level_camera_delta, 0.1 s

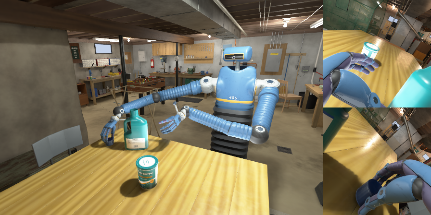R -396 587 1085, -11 95 -29, -33 -31 -89, 60, tips 16 7 145, 23 82 143, 6 83 143, -10 76 137. L -17 461 1037, -92 37 -13, -11 5 99, 116, tips 15 27 139, 23 -111 142, 6 -111 142, -10 -111 138. Camera 1589, -1 30 95, 100 3 0

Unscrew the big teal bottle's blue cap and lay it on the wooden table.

R499505500500500500485t499515501i499486498m500492498r501500500 Lt500499501m500501500r500500500
